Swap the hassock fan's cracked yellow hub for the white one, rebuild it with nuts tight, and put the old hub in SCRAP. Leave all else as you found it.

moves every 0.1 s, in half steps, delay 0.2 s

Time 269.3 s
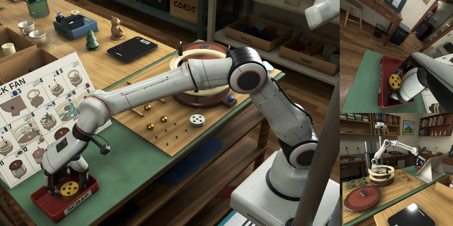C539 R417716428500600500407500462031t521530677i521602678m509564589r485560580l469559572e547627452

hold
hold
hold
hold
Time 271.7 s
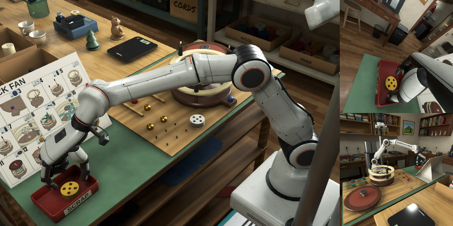C539 R419704430500600500405500468042t521522677i521610678m509561605r486557594l469556584e553623453

R583456559502560501500
R585456560502564499500
R584456562503564497500
R585456564503566497500
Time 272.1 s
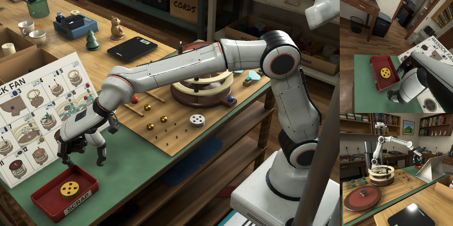C539 R435694441499600498400499508043t521522677i521611678m509561605r486557594l470556584e574614453

R584460562503566497500
R583464559504566495500
R581470559504562495500
R579474558504560495500
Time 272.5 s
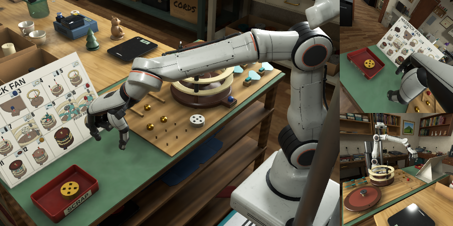C539 R454685454498600498417499556043t521522677i521611678m509561605r486557594l470556584e589610454

R586478562504558495500
R591484568502558494500
R594490571502560494500
R594496571502562494500
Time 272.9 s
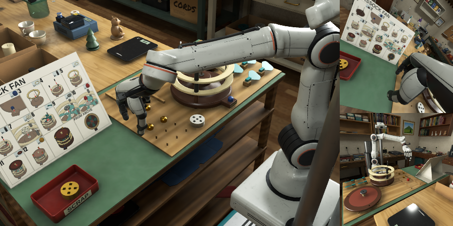C539 R472679468498600499450500586043t521522677i521611678m509561605r486557594l470556584e598610455

R595500569502564494500
R595502569502566494500
R594502571502566494500
R592502570502564494500
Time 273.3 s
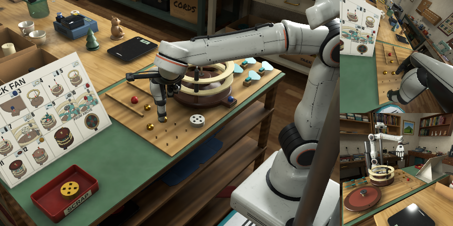C539 R492679483498600499495501600043t521522677i521611678m509561605r486557594l470556584e604610456

R587506565502566494500
R582514561502566494500
R570532552499566496500
R556550543499566496500
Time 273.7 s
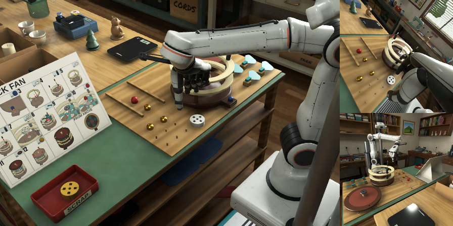C539 R512679497498600500544501590043t521522677i521611678m509561605r486557594l470556584e606610455

R535560529502556494500
R519558514502544494500
R509544505501530496500
R503524503501514498500
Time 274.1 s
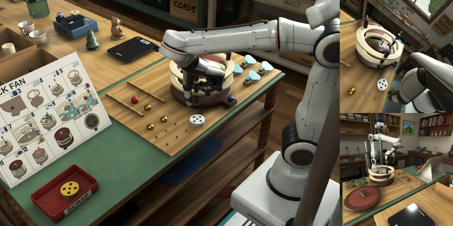C539 R522690505499600500579501562043t521522677i521611678m509561605r486557594l470556584e598610456

R502510501498506499500
R502504501
R502500501500500500500
hold
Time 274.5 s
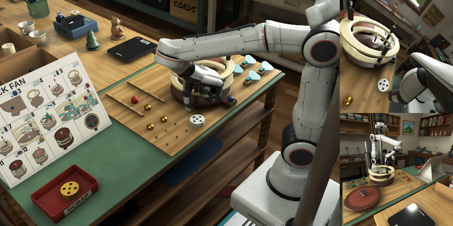C539 R523695505500600500585500553043t521522677i521611678m509561605r486557594l470556584e595610457

hold
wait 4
R496516505501500498500
R493532510
R490548512503500497500
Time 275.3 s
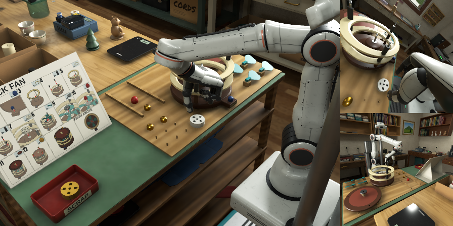C539 R522696506500600500585500553043t521522677i521611678m509561605r486557594l470556584e594610457

R490554512503500497500
R493552508
R499544504
R502534501
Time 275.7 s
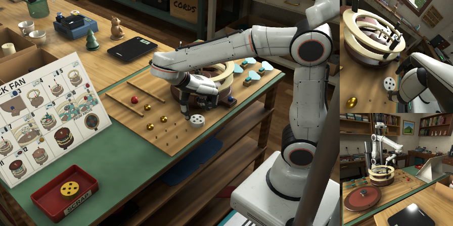C539 R520708508503600502585496553043t521522677i521611678m509561605r486557594l470556584e587611459

R502526501
R502516501
R502508501
hold
